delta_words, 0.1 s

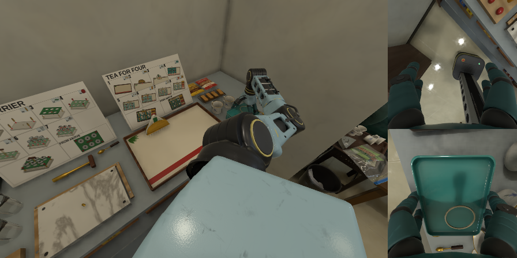R 283 547 606, 0 100 0, -55 0 83, 112, tips 19 -64 131, 19 67 130, -19 67 130, -19 -64 131. L -403 367 -264, 0 100 0, 18 0 98, 112, tips 19 66 131, 19 -66 131, -19 -66 131, -19 66 131. Base. Head -67 49. Camera 1399, 0 75 66, 100 0 0

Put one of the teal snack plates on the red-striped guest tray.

R left 14 up 21 near 8 tipaway 0 close 12t500518504i500473506m500470506r500529505 L away 1 B500500500
